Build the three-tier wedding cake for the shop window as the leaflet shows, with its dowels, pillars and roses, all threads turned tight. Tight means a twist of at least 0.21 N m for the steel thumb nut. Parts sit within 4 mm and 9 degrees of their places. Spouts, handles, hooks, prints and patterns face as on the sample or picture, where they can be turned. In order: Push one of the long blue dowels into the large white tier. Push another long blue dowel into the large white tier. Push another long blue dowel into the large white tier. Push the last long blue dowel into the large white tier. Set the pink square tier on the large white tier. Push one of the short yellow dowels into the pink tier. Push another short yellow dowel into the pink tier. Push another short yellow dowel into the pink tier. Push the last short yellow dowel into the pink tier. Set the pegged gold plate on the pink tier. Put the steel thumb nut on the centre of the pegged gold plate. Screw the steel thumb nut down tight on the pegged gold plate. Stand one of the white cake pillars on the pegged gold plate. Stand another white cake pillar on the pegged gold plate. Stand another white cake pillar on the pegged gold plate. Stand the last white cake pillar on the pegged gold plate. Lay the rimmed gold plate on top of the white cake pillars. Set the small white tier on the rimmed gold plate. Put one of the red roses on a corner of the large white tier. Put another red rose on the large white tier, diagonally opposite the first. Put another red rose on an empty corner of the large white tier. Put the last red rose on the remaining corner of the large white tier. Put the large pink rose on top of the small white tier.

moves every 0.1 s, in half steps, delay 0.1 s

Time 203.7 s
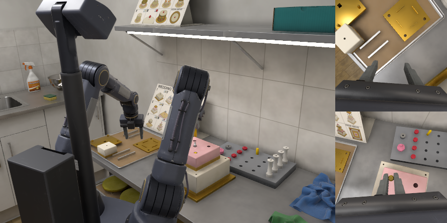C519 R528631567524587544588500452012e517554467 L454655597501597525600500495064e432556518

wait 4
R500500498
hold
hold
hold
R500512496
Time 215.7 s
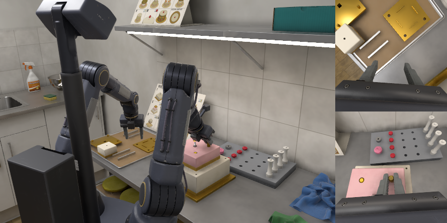C519 R542644551544576547572501431012e508550463 L454655597501597525600500495064e432557518

hold
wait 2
R500502498500500500518
hold
hold
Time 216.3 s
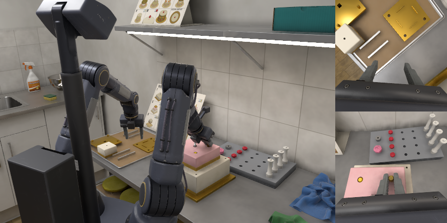C519 R542644551545576547572500431012e508550463 L454655597501597525600500495064e432556518

hold
hold
hold
R496484500
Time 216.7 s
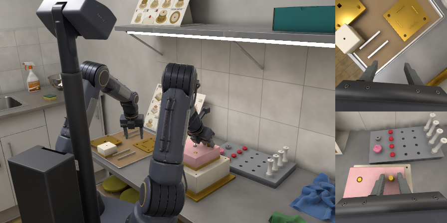C519 R542645551545576547572500431030e508550463 L454655597501597525600500495064e432556518

R494462502
R489458509
R481474516
R481492518
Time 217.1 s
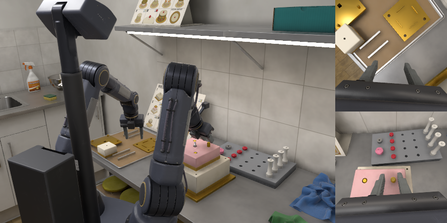C519 R540638554544576547572500431030e509550461 L454655596501597525600500495064e432556518

R491506509
R498514500
R500518496
R498518498
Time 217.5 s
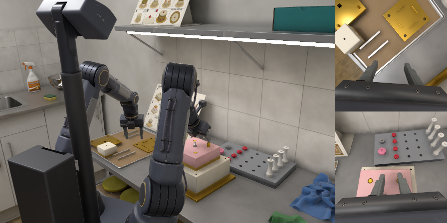C519 R539640555545576547572500431030e508550463 L454655597501597525600500495064e432556518

R498522498
R500524498
R500524496
R500518496
